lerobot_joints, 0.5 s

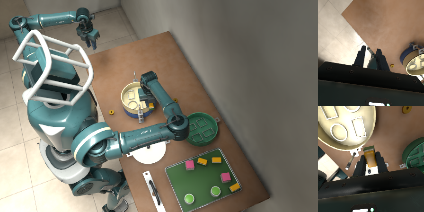R joints 92 26 -100 106 -91 80 17, 413 -63 153, 0 0 -100, 89 -47 0, 26. L joints 123 84 -118 116 -85 92 -125, 364 398 227, 0 -1 -100, 41 -91 0, 28. Torso joints 408. Base. Camera -53 -742 1435, 32 42 -85, 78 -62 -1
{"right_j1.pos": 92.3, "right_j2.pos": 26.5, "right_j3.pos": -100.4, "right_j4.pos": 105.6, "right_j5.pos": -90.9, "right_j6.pos": 80.4, "right_j7.pos": 16.8, "right_grip.pos": 24, "left_j1.pos": 122.5, "left_j2.pos": 84.0, "left_j3.pos": -118.4, "left_j4.pos": 115.6, "left_j5.pos": -85.1, "left_j6.pos": 92.0, "left_j7.pos": -125.1, "left_grip.pos": 25, "t1.pos": 408.3, "forward.pos": 0.0, "left.pos": 0.0, "turn_left.pos": 0.0}

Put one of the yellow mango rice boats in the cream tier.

{"right_j1.pos": 86.7, "right_j2.pos": 13.2, "right_j3.pos": -101.8, "right_j4.pos": 93.0, "right_j5.pos": -94.1, "right_j6.pos": 77.4, "right_j7.pos": 19.9, "right_grip.pos": 22, "left_j1.pos": 122.5, "left_j2.pos": 84.1, "left_j3.pos": -118.4, "left_j4.pos": 115.7, "left_j5.pos": -85.1, "left_j6.pos": 92.0, "left_j7.pos": -125.1, "left_grip.pos": 25, "t1.pos": 408.5, "forward.pos": 0.0, "left.pos": 0.0, "turn_left.pos": 0.0}
